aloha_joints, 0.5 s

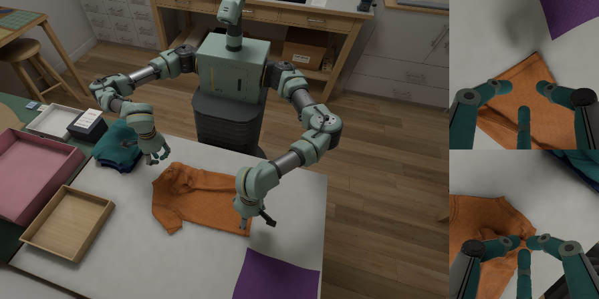R joints 91 37 -76 105 142 -131 -64, 481 -171 110, 0 0 -100, -100 1 0, 10, tips 0 -15 145, 10 6 143, -10 6 143. L joints 103 30 -103 74 -111 106 9, 593 211 90, 0 0 -100, 100 0 0, 37, tips 0 27 147, 23 -13 147, -23 -13 147. Torso joints 261. Base. Camera 886 226 863, -56 -17 -81, -29 96 0
[1.804, 0.530, -1.798, 1.293, -1.930, 1.842, 0.153, 0.26, 0.000, 0.027, 0.147, 0.023, -0.013, 0.147, -0.023, -0.013, 0.147, 1.589, 0.642, -1.324, 1.829, 2.479, -2.281, -1.110, 0.07, 0.000, -0.015, 0.145, 0.010, 0.006, 0.143, -0.010, 0.006, 0.143, 0.261, 0.000, 0.000, 0.000]

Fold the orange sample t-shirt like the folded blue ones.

[1.784, 0.472, -1.810, 1.150, -1.922, 1.834, 0.071, 0.26, 0.000, 0.027, 0.147, 0.022, -0.013, 0.147, -0.023, -0.013, 0.147, 1.575, 0.691, -1.320, 1.878, 2.476, -2.274, -1.116, 0.00, 0.000, -0.012, 0.144, 0.008, 0.005, 0.144, -0.008, 0.005, 0.144, 0.261, 0.000, 0.000, 0.000]
